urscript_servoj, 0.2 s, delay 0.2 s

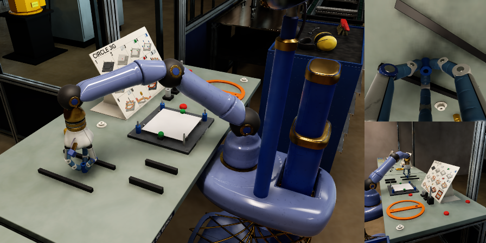R joints -25 48 40 57 -29 83 59, 480 402 34, 0 0 -100, 100 -3 0, 15, tips 0 -14 146, 14 8 146, -13 8 146. Torso joints 377. Base. Camera -185 1050 747, 36 -77 -53, -90 -43 0
servoj([-0.4395, 0.8377, 0.6958, 0.9963, -0.4988, 1.4568, 1.0378])
rq_move(229)
set_thumb([0.000, -0.014, 0.146])
set_index([0.014, 0.008, 0.146])
set_middle([-0.013, 0.008, 0.146])
set_torso([0.377])
set_base([0.000, 0.000, 0.0000])

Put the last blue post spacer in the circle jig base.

servoj([-0.3200, 0.6218, 0.7217, 1.2738, -0.4023, 1.3894, 1.1393])
rq_move(254)
set_thumb([0.000, -0.007, 0.142])
set_index([0.004, 0.003, 0.141])
set_middle([-0.003, 0.001, 0.140])
